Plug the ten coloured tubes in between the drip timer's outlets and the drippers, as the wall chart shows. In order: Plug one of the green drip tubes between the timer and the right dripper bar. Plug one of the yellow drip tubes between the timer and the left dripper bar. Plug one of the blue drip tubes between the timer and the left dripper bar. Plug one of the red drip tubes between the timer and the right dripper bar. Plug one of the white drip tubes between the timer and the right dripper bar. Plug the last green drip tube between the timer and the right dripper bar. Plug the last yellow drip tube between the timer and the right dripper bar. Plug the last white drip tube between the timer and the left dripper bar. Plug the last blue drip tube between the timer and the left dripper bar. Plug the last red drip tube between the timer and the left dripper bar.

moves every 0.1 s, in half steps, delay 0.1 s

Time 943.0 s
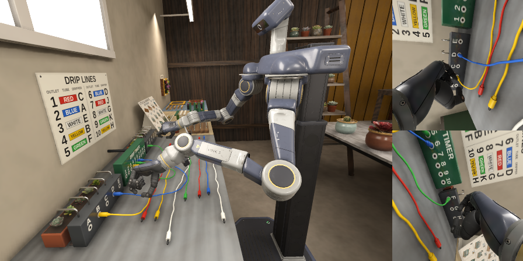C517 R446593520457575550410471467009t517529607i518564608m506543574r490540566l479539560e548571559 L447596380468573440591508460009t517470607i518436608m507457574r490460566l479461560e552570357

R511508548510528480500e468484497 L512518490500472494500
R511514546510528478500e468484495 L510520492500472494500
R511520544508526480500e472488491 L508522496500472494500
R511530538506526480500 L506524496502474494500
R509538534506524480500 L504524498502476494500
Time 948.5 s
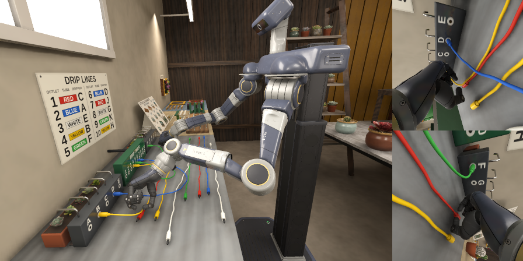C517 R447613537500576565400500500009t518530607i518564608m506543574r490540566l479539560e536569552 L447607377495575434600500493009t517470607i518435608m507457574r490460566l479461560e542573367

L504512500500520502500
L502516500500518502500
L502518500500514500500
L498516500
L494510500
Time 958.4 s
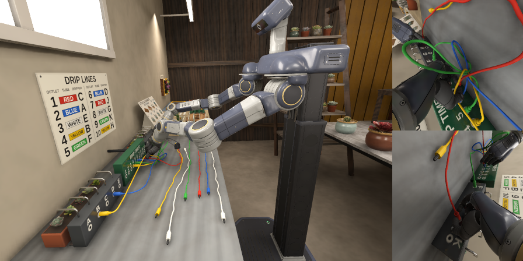C517 R425605554435575515498517402009t519529608i519562607m507545563r490543556l478542551e531548567 L429605473432570478499470405002t518467608i519444608m507455562r490457556l478458551e506549397

R520500498i499501501m500498507r500498507l501498506
Rm500500506
Rm500500505r500501503l500500503
Rt499500500r500500502l500500502
Rr500500502
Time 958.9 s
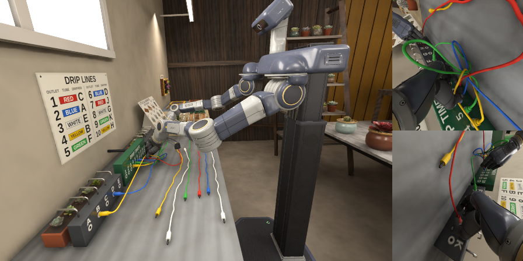C517 R429605553433573514499517401009t518530607i518564608m507543572r490541564l478539557e536550569 L429605473432570478499470405002t518467608i519444608m507455562r490457556l478458551e506549397

hold
Rr500499501l501500501
hold
Rt500504500i501495500
R504498500t500505500
Ri501494500
Ri500494500
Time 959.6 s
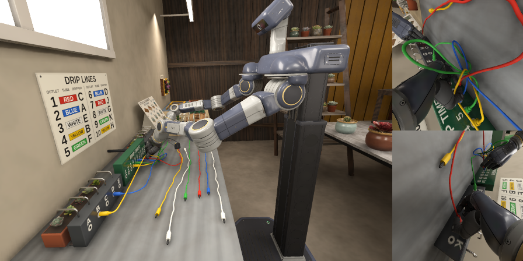C517 R429605554433573514499517401003t517534607i518560608m507543574r490540566l479539559e536550569 L429605473432570478499470405002t518467608i519444608m507455562r490457556l478458551e506549397

Rt500501500i500494500
R502498500t500502499i501494499
R500496500502502500500t500503499
R496496500t500501498
R492496500500500500500t501506497i501493496m500500498r500500498l500500499
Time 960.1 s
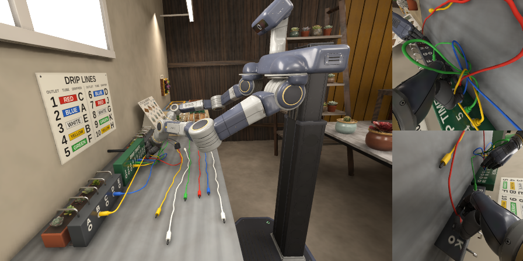C517 R429605554433573514498518402000t518535607i519554609m507543574r490540566l479539559e536550569 L429605473432570478499470405002t518467608i519444608m507455562r490457556l478458551e506549397

R488496498t501511494i502488493m500500497r500500497l500500497
R484496498t501512494i502487492m500500497r500500497
R482496500m500500497r500500497l501501497
R480496500m500500497r500500497
R478496500m500500497r500500497l501501498
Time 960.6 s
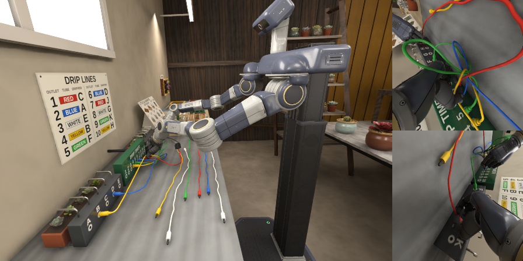C517 R428605554434574514499517402000t519535606i520553608m507543570r490540562l479540556e534549568 L430605473432570479499470405002t518467608i519444608m507455562r490457556l478458551e506549397

R482496500m500500497r500500497l500500498
R480496500
Rm500500497r500501497l500500498
R488498502
R498498502
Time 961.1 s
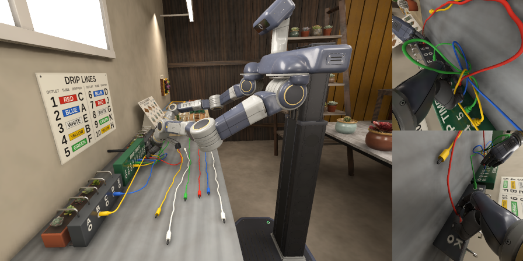C517 R427605554434574514499517402000t519535606i520554608m507543565r490540558l479540552e532549566 L430605473432570479499470405002t518467608i519444608m507455562r490457556l478458551e506549397

R500500500m500501498r500501499l500501499
R498500500
hold
Rm500501499r499501499
L504500500
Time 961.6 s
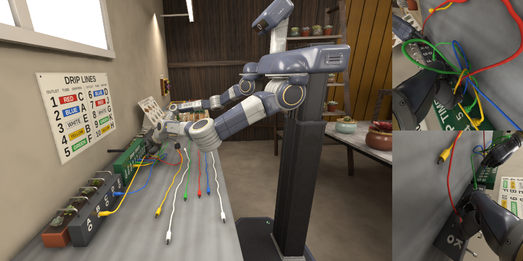C517 R427605554433573514499518402000t519535606i520553608m507544563r490542556l478541551e533550567 L429605473432570478499470405002t518467608i519444608m507455562r490457556l478458551e506549397

L514500496504500500500
L526500491508500500500
L536502485514500500500
L544506481518500498500
L548510479522500498500t502477485i504518487
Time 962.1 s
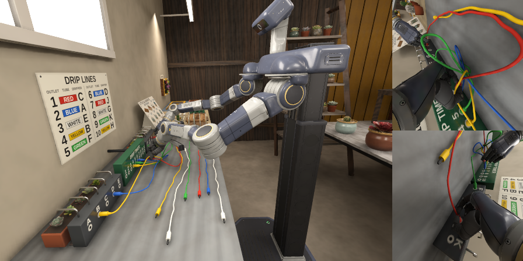C517 R427605554433573514499517402000t519535606i520553608m507545562r490542556l478542551e534550567 L436605471432572484499478403002t518467608i519444608m507455562r490457556l478458551e509552391

L546514481522500498500t502475483i504519485
L542522483520500498500
L534528487518500498500t502479487i503516489r500500499
L522528492514500498500t502483491i502513492m500499499r500499499l500500499
L512522496510500498500t502487493i501510494
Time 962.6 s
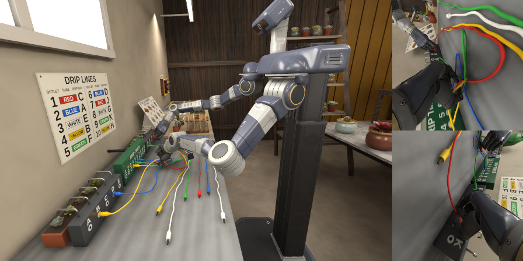C517 R427605554433573514499518402000t519535606i520553608m507545562r490542556l478542551e534550567 L446611468434575499498496400002t516466608i519444609m507455562r490457556l478458551e521563380

L506516498t504485491i502513491
Lt505483490i503515490m500501501l501500500
Lt506481489i504517489r500501500
Lt506479487i504519487
Lt506477485i505520485l500500501
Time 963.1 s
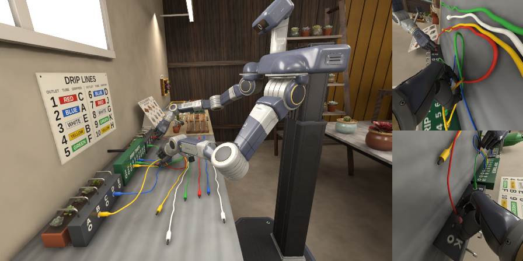C517 R427605554433573514499518402000t519535606i520553608m507545562r490542556l478542551e533550567 L447612467434575501498500400002t514466607i518443609m507455563r490457555l478458550e523565378

Lt506476485
Lt505482489i503515489m500501503r500501502
Lt504494496i501503496m500501506r500501504l501502505
Lt503503499i499494499m500502508r500502508l501503506
Lt504505500i499492499m499501508r500501505l501502507
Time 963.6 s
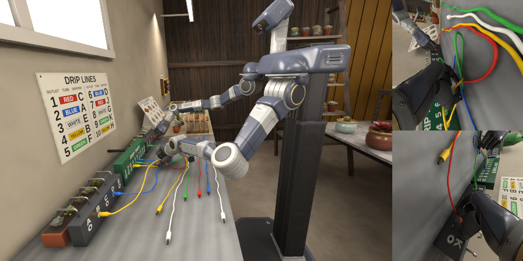C517 R427605554433573514499518402000t519535606i520553608m507545562r490542556l478542551e533550567 L446612467434575501498500400001t514466606i519442608m507456567r490458559l478460554e523565378

Lt504505500i499492500m499500503
Lt504504500i499493501m500500502r500500502
Lt504503500i499494502m500499502l500500501
Li499494503r500500502
Lt504500501r500500502
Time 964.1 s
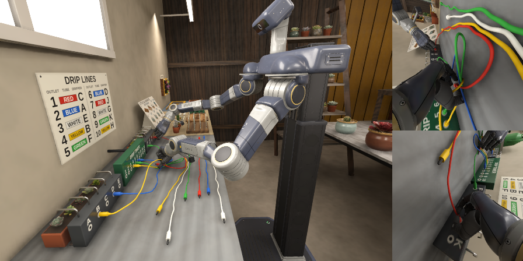C517 R427605554433573514499518402000t519535606i520553608m507545562r490542556l478542551e533550567 L447613467434575501498500400010t516472606i518436606m506457574r490459564l478461559e523565378

L504502502i499495503
L504498502r500501501
L502494502t504499500
Li499498501
L502498500i500503500
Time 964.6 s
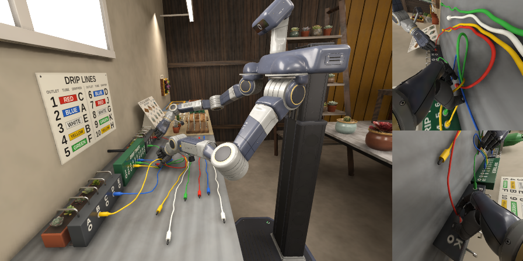C517 R427605554433573514499518402000t519535606i520553608m507545562r490542556l478542551e533550567 L447612467434575501498500400013t518472607i517432609m506456574r490460566l478461559e523565378

Lt500495498i501505497m500500499
Lt500490496i502509495m500500497r500500497l501500498
Lt500487494i502512494m500500497
Lt500502501i499499502m500500501r500500501l500500501
Lt501503501i500499502m500500501r500500501l500500501
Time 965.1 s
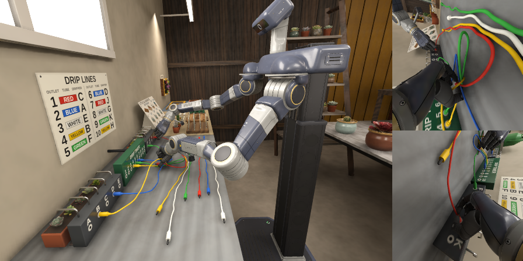C517 R427605554433573514499518402000t519535606i520553608m507545562r490542556l478542551e534550567 L447612467434575501498499400002t517465605i519440605m506456572r490460564l479461558e523565378

Lt501500500i500502501m500500498r500499498l500499498
Lt501499499i500502499r500500497
Lt500503501i499497501m500500502r500500502l500500501
Lt501504501i499495501m500501503r500500502l500500502
Lt501504502m500500502r500500502
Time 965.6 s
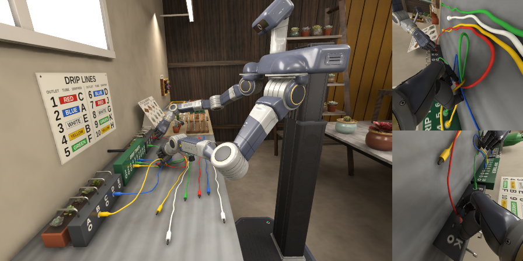C517 R427605554433573514499518402000t519535606i520553608m507545562r490542556l478542551e533550567 L447612467434575501498499400006t517469606i518438607m506457572r490460564l479461558e523565378

Li500499500m500500501r500500501l500500501
Lt501502501
hold
hold
hold
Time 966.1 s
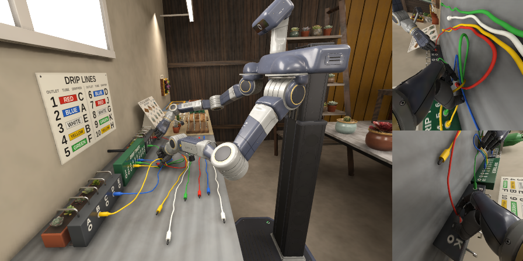C517 R427605554433573514499518402000t519535606i520553608m507545562r490542556l478542551e533550567 L447612468434575501498499400010t517471606i518435608m506457574r490460566l478461559e523565378

L502498498t500506500i499495500
L502496496t499515501i498487500
L500494494t499517501
L500494494t499513499
L502494492t499504499
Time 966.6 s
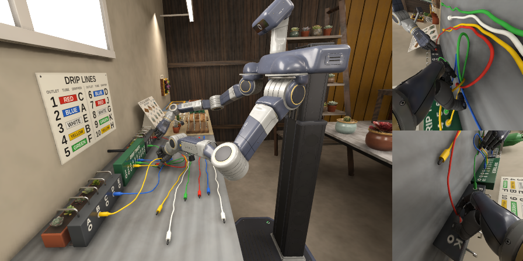C517 R427605554433573514499518402000t519535606i520553608m507545562r490542556l478542551e533550567 L447611467434575501498499400031t517486607i516424608m506457574r490460566l478461559e523565378

L502492490t499498499
L500490488t500496499e496490490
L500490486e498490488
L502488484e500492488
L502486482
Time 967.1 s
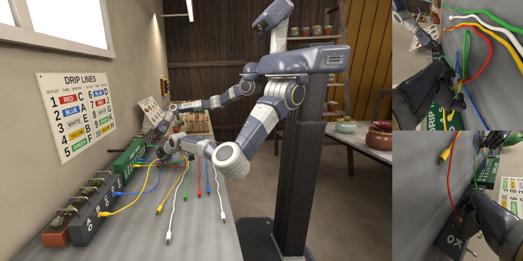C517 R427605554433573514499518402000t519535606i520553608m507545562r490542556l478542551e534550567 L447609464434575501498499400029t516484607i516423608m506457574r490460566l478461559e523563375

L500482480
L500478478
L502476478
L504474482
L504474484
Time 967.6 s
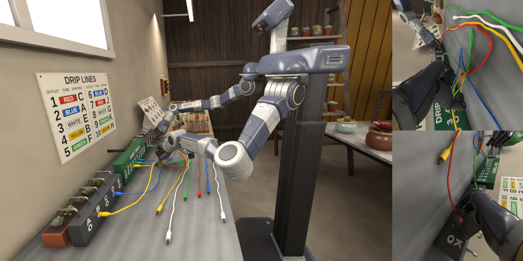C517 R427605554433573514499518402000t519535606i520553608m507545562r490542556l478542551e534550567 L447604459434575501498500400029t516484607i516423608m506457574r490460566l478461559e524561371

L504476488
L502482492
L502488496
hold
hold
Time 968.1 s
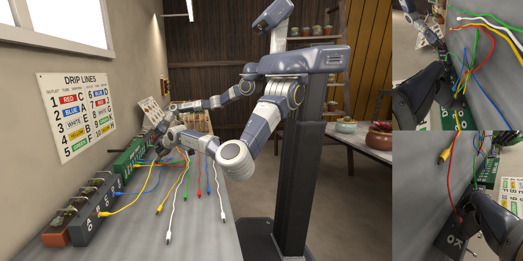C517 R427605554433573514499518402000t519535606i520553608m507545562r490542556l478542551e534550567 L448598456434575501498500400029t516484607i516423608m506457574r490460566l478461559e525559368

hold
hold
hold
L510502498500500496500t500498500i500501500
L520504496500500492500t500494499i501506498m500500499r500500499l501500499
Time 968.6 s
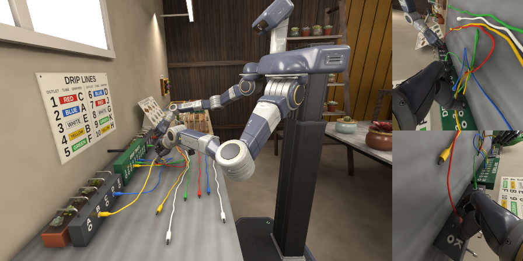C517 R427605554433573514499518402000t519535606i520553608m507545562r490542556l478542551e534550567 L448599456435576501498499400029t516484607i516423608m506457574r490460566l478461559e525559368

L530506493500500488500t500498500i500503500m500500501r499500500l501500500
L536506493500500486500t500495499i500504499m500499500
L538508495500500482500t500501500i500499501m500500501r500500501
L538510495500500480500e502492492
L538508497500500482500e504494492
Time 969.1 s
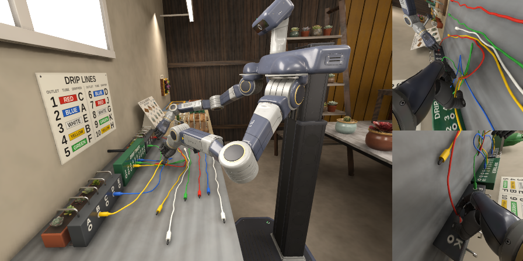C517 R427605554433573514499518402000t519535606i520553608m507545562r490542556l478542551e533550567 L457601455445584501498499400023t516479606i517427607m506456574r490460566l479461559e527559366

L540508497502500486500e508502494
L540510499500500492500e512508494
L536510501e514510494
L528510503
L520506504
